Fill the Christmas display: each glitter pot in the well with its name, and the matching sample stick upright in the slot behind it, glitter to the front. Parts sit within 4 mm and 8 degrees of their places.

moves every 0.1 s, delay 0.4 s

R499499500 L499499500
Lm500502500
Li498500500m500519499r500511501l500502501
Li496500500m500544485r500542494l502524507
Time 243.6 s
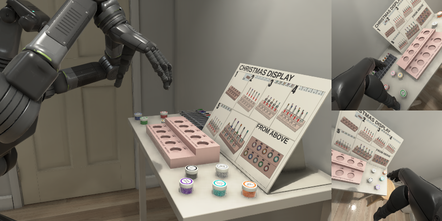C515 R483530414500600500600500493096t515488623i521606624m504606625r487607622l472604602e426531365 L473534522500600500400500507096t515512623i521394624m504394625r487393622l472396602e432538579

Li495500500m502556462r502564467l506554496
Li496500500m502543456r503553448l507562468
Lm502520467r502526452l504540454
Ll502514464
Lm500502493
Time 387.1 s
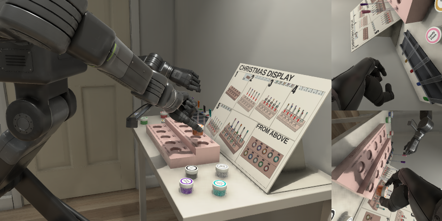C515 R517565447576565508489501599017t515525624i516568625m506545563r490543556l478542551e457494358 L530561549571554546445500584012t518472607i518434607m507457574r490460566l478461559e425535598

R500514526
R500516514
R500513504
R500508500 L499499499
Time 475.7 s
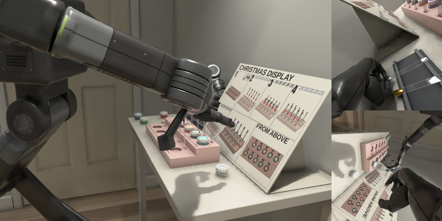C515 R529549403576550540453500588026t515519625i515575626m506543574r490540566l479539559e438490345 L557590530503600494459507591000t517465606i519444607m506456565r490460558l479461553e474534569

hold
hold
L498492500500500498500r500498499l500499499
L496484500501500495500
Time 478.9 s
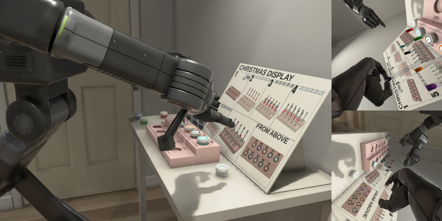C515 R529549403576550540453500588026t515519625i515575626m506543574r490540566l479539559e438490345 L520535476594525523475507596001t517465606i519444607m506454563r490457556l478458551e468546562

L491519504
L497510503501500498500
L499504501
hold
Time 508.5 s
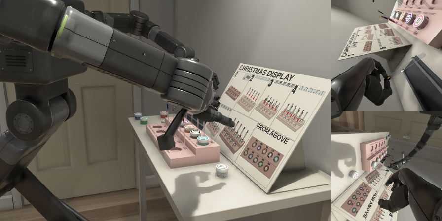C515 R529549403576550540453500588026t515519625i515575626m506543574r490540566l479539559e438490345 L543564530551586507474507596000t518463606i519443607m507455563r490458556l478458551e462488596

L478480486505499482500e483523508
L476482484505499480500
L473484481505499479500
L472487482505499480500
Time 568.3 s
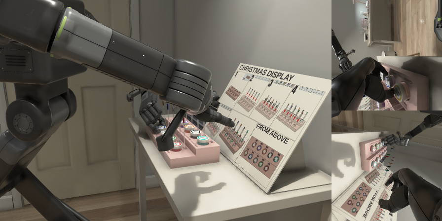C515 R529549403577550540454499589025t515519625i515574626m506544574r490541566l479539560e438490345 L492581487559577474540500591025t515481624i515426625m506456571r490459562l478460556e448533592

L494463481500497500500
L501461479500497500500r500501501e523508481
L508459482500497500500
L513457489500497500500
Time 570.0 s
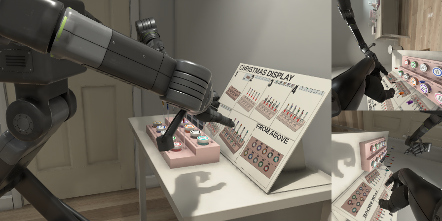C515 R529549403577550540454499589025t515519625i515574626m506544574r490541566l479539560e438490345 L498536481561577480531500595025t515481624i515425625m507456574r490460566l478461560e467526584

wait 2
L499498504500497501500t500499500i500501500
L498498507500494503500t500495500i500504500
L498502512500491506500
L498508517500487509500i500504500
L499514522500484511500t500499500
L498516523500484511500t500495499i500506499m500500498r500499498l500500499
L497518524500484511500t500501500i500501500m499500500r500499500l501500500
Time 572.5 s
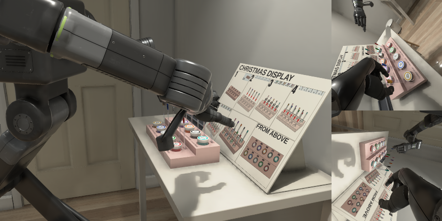C515 R529549403577550540454499589025t515519625i515574626m506544574r490541566l479539560e438490345 L494561504529595508472500596016t515475625i516432626m506456574r490460566l478461560e445536591

Lt500498500i500501500m500500499r500500499l500500499
L499500501i500501500m500500499r500500499l500500499e496506497
Lt500501500m500500501r500500501l500500501
Lt500499500i500503500m500501500r500499500l501500500
Li500501500m500500502r500500501l500500501
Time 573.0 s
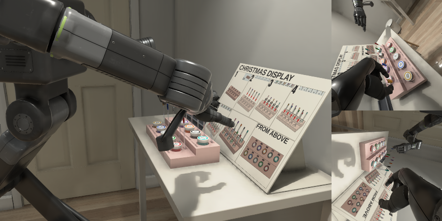C515 R529549403577550540454499589025t515519625i515574626m506544574r490541566l479539560e438490345 L494561504528596508472500596010t515471624i516435625m506456573r490460565l479461559e445538591

Lt500498500i500502500m500499500
Lt500497500m500500499r500500499l500500499
Lt500501500i499500500m500500501r500500501l500500501
L499499501t500498500i500502500m500500499r500500499l500500499e497506497
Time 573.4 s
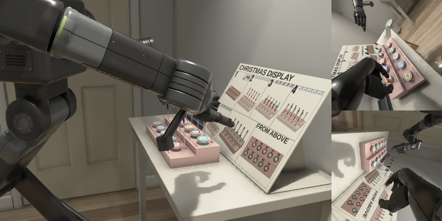C515 R529549403577550540454499589025t515519625i515574626m506544574r490541566l479539560e438490345 L494561504528596508472500596008t515470624i516437625m506457573r490460565l479461559e444539590

Lt499500500i500501500m500500501r500500501l500500501
Lt500498500i500502500m500500499r500500499l501500500
Lt500498499i500502499m500500499r500500499l501500499
Lm500500498r500500498l500500498
L500500498t500501500i500499500m500500501r500500501l500500501
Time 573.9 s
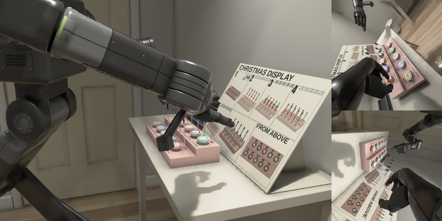C515 R529549403577550540454499589025t515519625i515574626m506544574r490541566l479539560e438490345 L494561504528596508472500596005t515468624i516439625m506456573r490460565l478461559e443541589

L501500495i500499501e502511490
L502499494t500500501i500501500m500500501r500500501l500500501e502515486
L502499494t500499500m500500499r500500499l500500499e502514487
L501499495t500500501i499500500m500500501r500500501l501500500e501511489
L500499497t500501500i500499500m500500501r500500501e500510491
Ll500500501
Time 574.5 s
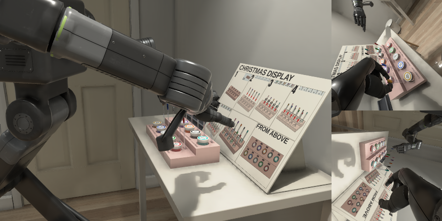C515 R529549403577550540454499589025t515519625i515574626m506544574r490541566l479539560e438490345 L494561503528596508472500596005t515467624i516439625m506457574r490460566l479461560e444544586

Lt500503500i500497500
Lt500504500i499495500e498504497
Lt500504500
hold
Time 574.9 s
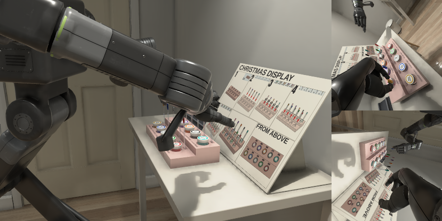C515 R529549403577550540454499589025t515519625i515574626m506544574r490541566l479539560e438490345 L495561501528596509472500596005t515467624i516439625m506456574r490460566l479461560e444548582

L500499501t500503500i500497500
L500496501
L500492501
L500487501
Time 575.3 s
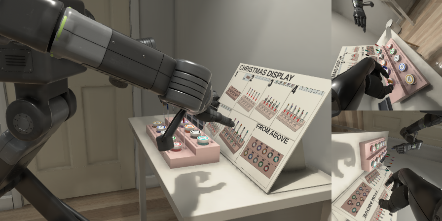C515 R529549403577550540454499589025t515519625i515574626m506544574r490541566l479539560e438490345 L495561501528596508472500596011t515471624i515435625m506456574r490460566l478461560e444549581

L499483500
L499484500
L500489500
L500494501
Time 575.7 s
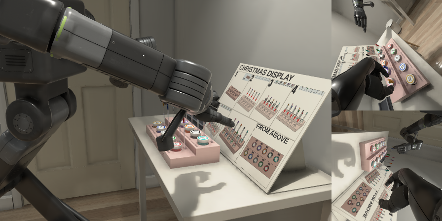C515 R529549403577550540454499589025t515519625i515574626m506544574r490541566l479539560e438490345 L495560501528596509472500596014t515473624i515433625m506456574r490460566l478461560e445549581

hold
hold
hold
L501495499t500502500i500499500
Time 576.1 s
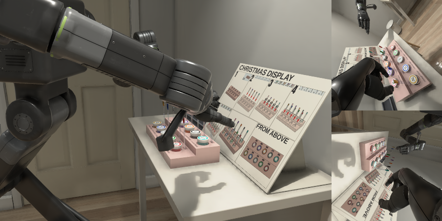C515 R529549403577550540454499589025t515519625i515574626m506544574r490541566l479539560e438490345 L495554501528596509472500596014t515474624i515433625m506456574r490460566l478461560e448547580

L504490497
L510485491t500501500
L518482484
L528482476
L535485469
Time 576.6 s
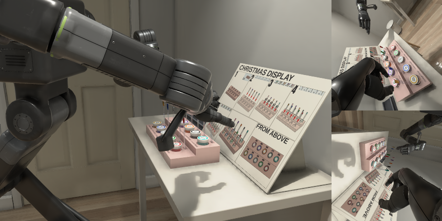C515 R529549403577550540454499589025t515519625i515574626m506544574r490541566l479539560e438490345 L495553501528596509472500596014t515474624i515433625m506456574r490460566l478461560e449547580

L539490465
L539494465
L535501469
L528507476
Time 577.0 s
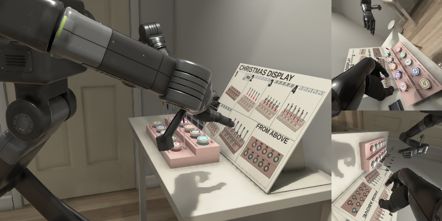C515 R528549403577550540454499589025t515519625i515574626m506544574r490541566l479539560e438490345 L502547495528596509472500596016t515475624i515432625m506456574r490460566l478461560e461546571

L518514485
L509519493
L503520498
L500518500
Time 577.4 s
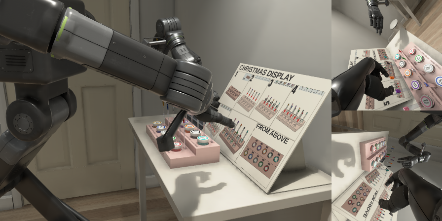C515 R529549403577550540454499589025t515519625i515574626m506544574r490541566l479539560e438490345 L520545479527596509472499596016t515475624i515432625m506456574r490460566l478461560e475544553

L499512501
L499508502
L499503501
L499501501
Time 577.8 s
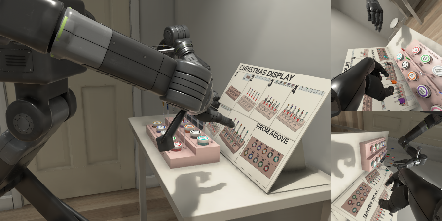C515 R529549403577550540454499589025t515519625i515574626m506544574r490541566l479539560e438490345 L524553476528596509472499596016t515475624i515432625m506456574r490460566l478461560e473547552

hold
hold
L499499502t500499500
Lt500497500i500502500m500500498r500500498l501500499
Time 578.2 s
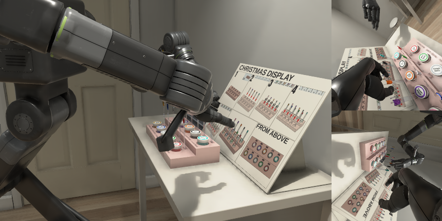C515 R529549403577550540454499589025t515519625i515574626m506544574r490541566l479539560e438490345 L524556476528596509472500596016t515475624i515432625m506456574r490460566l478461560e471548552

L499498503t500498500i499501500m499500500r500500499l501500500
Lt500495500i500504500r499500500
Li500504500m500500501r500500501
Lt500499500i500499500
Lt500498500i500502500m500500499r500500499l500500499
Lt500499500m500500501r500499500l500500499
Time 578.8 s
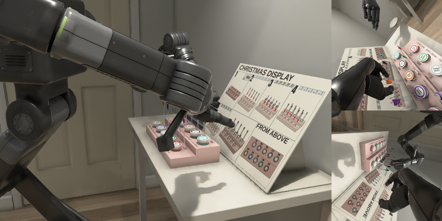C515 R529549403577550540454499589025t515519625i515574626m506544574r490541566l479539560e438490345 L524556476528596509472500596013t515473624i515433625m506456574r490460565l479461559e471548553

Lt500498500m500500499r500500499
Lt500498499i500502499m500500498r500500499l500500499
Lt500499500i500501500m499500500r500500501l500500501
Lt500499500i500502500m500500501r500500501l500500501
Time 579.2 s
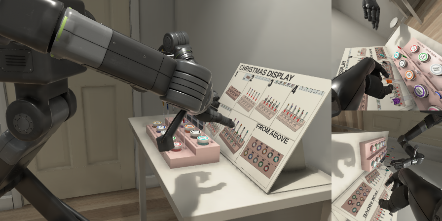C515 R529549403577550540454499589025t515519625i515574626m506544574r490541566l479539560e438490345 L524556476528596509472500596008t515469624i515436625m506456574r490460565l479461559e471548553

Lt500499500i500501500m500500501r500500501l501500500
Lt500498500m500500498r500500498l500500498
Lt500499500m500500501r499500500l501500500
Lt500499500i500501500m500500499r500500499l500500499
L500499499m500500499r500500499
L501499496t500499500m500500497r500500498l500499498
L501499495t499500500i500499500m500500501r500500501l500500501
L501499495t500501500
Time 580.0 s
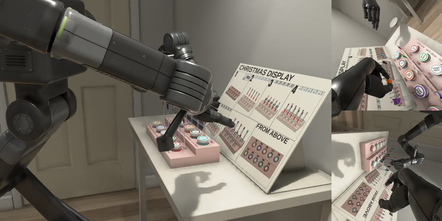C515 R529549403577550540454499589025t515519625i515574626m506544574r490541566l479539560e438490345 L524556476528596509472500596004t515466624i516439625m506457573r490460565l479461559e471548553

L501499496
L500499497i499500500m500500501
Li500501500
Lt500505500i499496500
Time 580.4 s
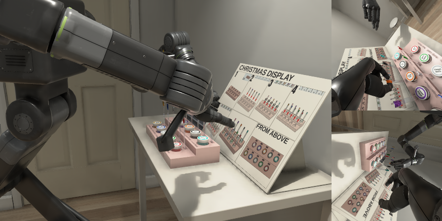C515 R529549403577550540454499589025t515519625i515574626m506544574r490541566l479539560e438490345 L524556475528596509472500596003t515466624i516439625m506457572r490460565l479461558e472548551

hold
L499499502
hold
Lt500503500i500497500
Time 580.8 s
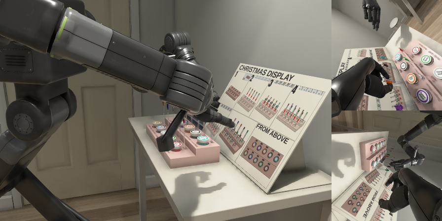C515 R529549403577550540454499589025t515519625i515574626m506544574r490541566l479539560e438490345 L524556473528596509472500596005t515467624i516439625m506457574r490460566l478461559e473548550

L500496501t500502500
L500492501
L499486501
L499483501
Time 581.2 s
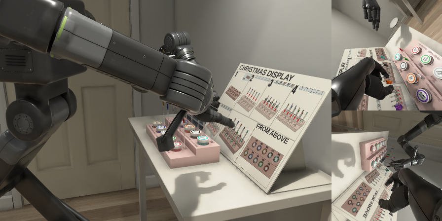C515 R529549403577550540454499589025t515519625i515574626m506544574r490541566l479539560e438490345 L524556473528596509472500596011t515472624i515435625m506456574r490460566l478461559e472548550

L499484501
L499488501
hold
L499497501
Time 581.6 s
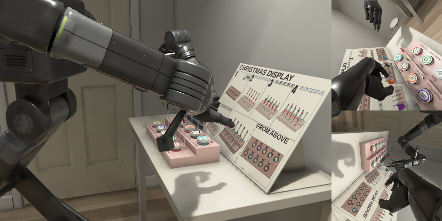C515 R529549403577550540454499589025t515519625i515574626m506544574r490541566l479539560e438490345 L524552473528596509472500596014t515474624i515433625m506456574r490460566l478461559e474546549

hold
hold
L497497499t500501500i500499500
L493495495
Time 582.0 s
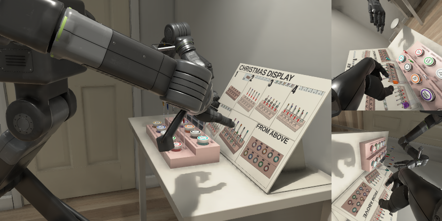C515 R529549403577550540454499589025t515519625i515574626m506544574r490541566l479539560e438490345 L524548473528596509472500596014t515474624i515433625m506456574r490460566l478461559e476545549

L483496488499500499500
L475500481
L469508477
L469514476
L476519482
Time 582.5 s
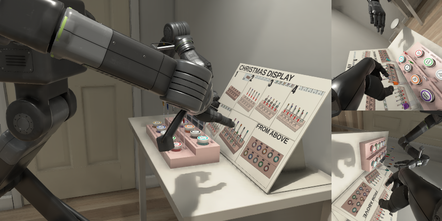C515 R529549403577550540454499589025t515519625i515574626m506544574r490541566l479539560e438490345 L523548472528596509472500596015t515474624i515432625m506456574r490460566l478461559e476545548

L485521489
L493520497e487513498
L497518500e485515496
L499513501e488511496
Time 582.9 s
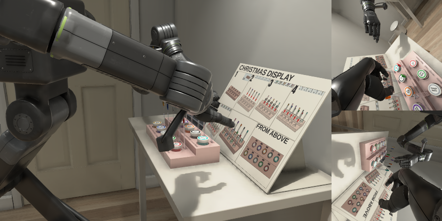C515 R529549403577550540454499589025t515519625i515574626m506544574r490541566l479539560e438490345 L511551462529595508472501596015t515474624i515432625m506456574r490460566l478461559e473550541

L499507501
L499503501
hold
hold
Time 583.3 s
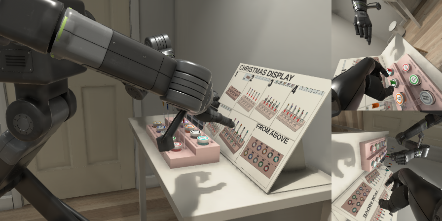C515 R529549403577550540454499589025t515519625i515574626m506544574r490541566l479539560e438490345 L508559460529595508472500596015t515474624i515432625m506456574r490460566l478461559e468555541

hold
hold
hold
L499498502
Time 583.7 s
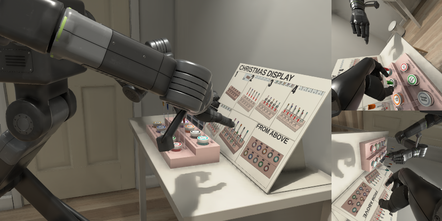C515 R529549403577550540454499589025t515519625i515574626m506544574r490541566l479539560e438490345 L508561460529595508472501596015t515474624i515432625m506456574r490460566l478461559e466556541

hold
hold
hold
L500499501t500498500i499503500
L500499500i500501500m500500499r500500499
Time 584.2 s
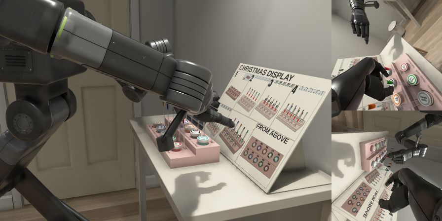C515 R529549403577550540454499589025t515519625i515574626m506544574r490541566l479539560e438490345 L508561460529595508472501596015t515474624i515432625m506456574r490460566l478461559e466556541

Lt500499500i500500501m500500501r500500501
L499499500t500496500i500503500m500500501
Lm500500501r500500501
Lt501500500i500502500
Lt500499500i500502500m500500498r500500498l500500499
Lm500500499r500500499l501500500
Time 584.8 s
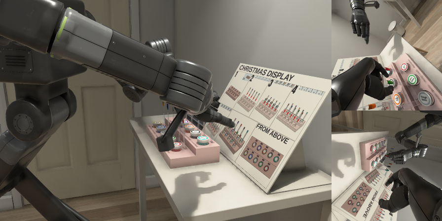C515 R529549403577550540454499589025t515519625i515574626m506544574r490541566l479539560e438490345 L509561460529595508472501596014t515473624i515432625m506457574r490460566l478461559e467556540

Lt500498500
Lt500498500i500502500m500500499r500500499l501500499
Lt500499500i500501500m500500501r500500501l500500501
Lt500498500i500503500m500500499r500500499l500500499
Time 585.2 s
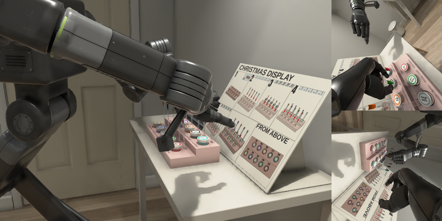C515 R529549403577550540454499589025t515519625i515574626m506544574r490541566l479539560e438490345 L509561460529595508472501596010t515471624i515435625m506457574r490460566l478461559e467556540

Lt500501500i500501500m500500501r500500501l500500501
L500499500t500498500i500503500m500500499r500500499l500500499
Lt500499500i500501500m500500501r500500501l500500501
L499499501i500503499r500499500l501500500
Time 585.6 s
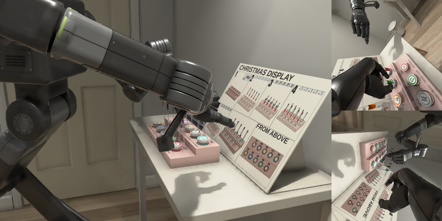C515 R529549403577550540454499589025t515519625i515574626m506544574r490541566l479539560e438490345 L509561460529595508472501596007t515469624i515437625m507457573r490460566l479461559e467556540

L498499504i500499500r500500501l500500501
L498499506i500499500
L498499507
L497499507
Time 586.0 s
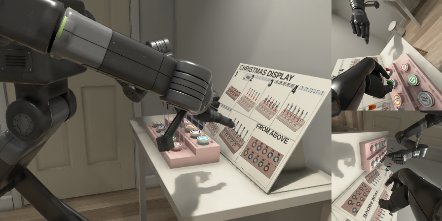C515 R529549403577550540454499589025t515519625i515574626m506544574r490541566l479539560e438490345 L509561460529595508472501596004t515467624i516440625m507457574r490460566l479461559e467556540

L497500506
L498499505
L499499503
Lt499504500i499496500
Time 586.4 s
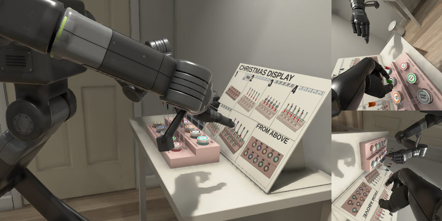C515 R529549403577550540454499589025t515519625i515574626m506544574r490541566l479539560e438490345 L508561462529595508472501596005t515467624i516439625m507457574r490460566l478461560e466556542

hold
Lt500504500
Lt500502500i500498500
L499498501t500503500i500497500
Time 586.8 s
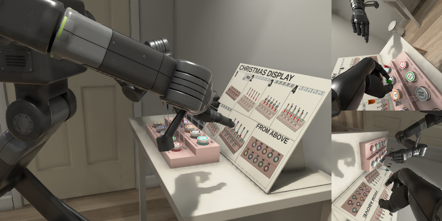C515 R529549403577550540454499589025t515519625i515574626m506544574r490541566l479539560e438490345 L508561463529595508472501596005t515467624i516439625m507457574r490460566l478461560e465556543

L499495501
L499492501
L500487501
L500483501
L499484501
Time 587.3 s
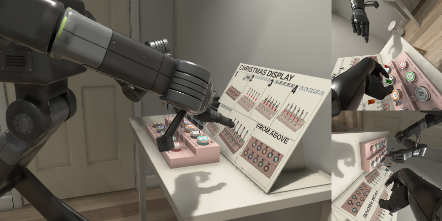C515 R529549403577550540454499589025t515519625i515574626m506544574r490541566l479539560e438490345 L508561463529595508472500596011t515472624i515435625m507457574r490460566l478461560e465556543

L499488500
hold
L499497501
hold
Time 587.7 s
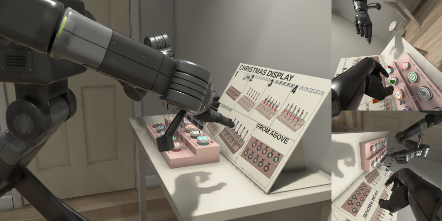C515 R529549403577550540454499589025t515519625i515574626m506544574r490541566l479539560e438490345 L508556463529595508472501596014t515474624i515433625m507457574r490460566l478461560e468554541

hold
hold
L502496500t500501500i500498500
L507491499
L517486497i500499500
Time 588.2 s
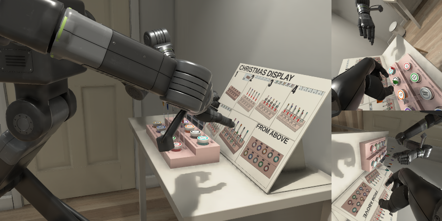C515 R529549403577550540454499589025t515519625i515574626m506544574r490541566l479539560e438490345 L508554463529595508472501596014t515474624i515433625m507457574r490460566l478461560e469554540

L527485495501500500500
L534488492
L536494492500500500500
L528503494
L516510498
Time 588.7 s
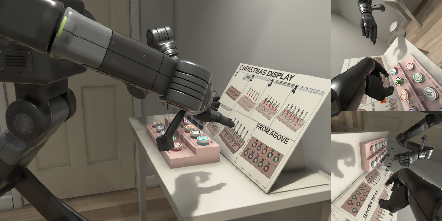C515 R529549403577550540454499589025t515519625i515574626m506544574r490541566l479539560e438490345 L513550462529595508472500596016t515474624i515431625m507457574r490460566l478461560e474550537

L507514500
L501515501
L499512501
L499507501
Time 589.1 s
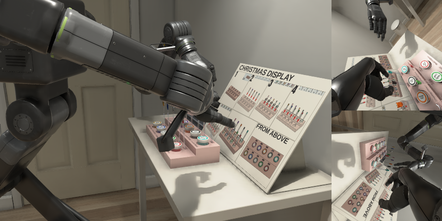C515 R529549403577550540454499589025t515519625i515574626m506544574r490541566l479539560e438490345 L526549458528596509472499596015t515474624i515432625m507457574r490460566l478461560e478546534

L499503501
hold
hold
hold
